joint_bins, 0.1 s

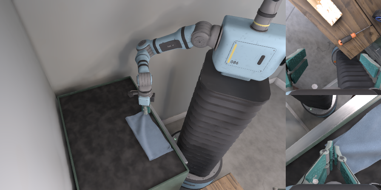R joints -9 62 117 65 -94 -76, 270 -383 32, -2 6 -100, 99 16 -1, 2. L joints 68 0 46 0 -114 0, 552 212 157, 0 0 -100, 0 -100 0, 120. Torso joints 492. Camera 865 -209 833, -64 -21 -74, -34 94 3

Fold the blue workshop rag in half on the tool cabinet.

135 119 125 125 114 119 0 128 128 128 128 128 128 255 128
